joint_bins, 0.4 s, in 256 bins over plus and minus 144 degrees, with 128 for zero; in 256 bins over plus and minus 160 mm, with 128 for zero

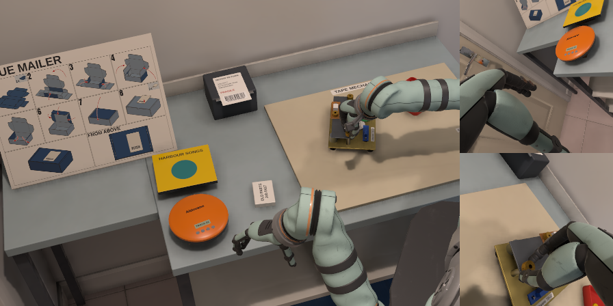R joints -1 48 -14 121 44 -106 106, 374 -385 67, 0 0 -100, 74 -67 0, 6, tips 13 26 105, 13 52 106, 6 37 53. L joints 19 -5 -19 131 43 -146 74, 392 103 194, 0 0 -100, -100 0 0, 81, tips 13 10 103, 18 -89 104, 3 -89 105. Torso joints 330. Base. Camera 83 775 1222, 33 -62 -71, -92 -40 -8

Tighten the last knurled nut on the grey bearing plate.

125 148 123 124 136 173 83 42 128 125 128 128 133 128 128 128 133 128 128 128 128 128 128 128 255 128 128 128 128 128 128 128 128 128 128 128 128 128
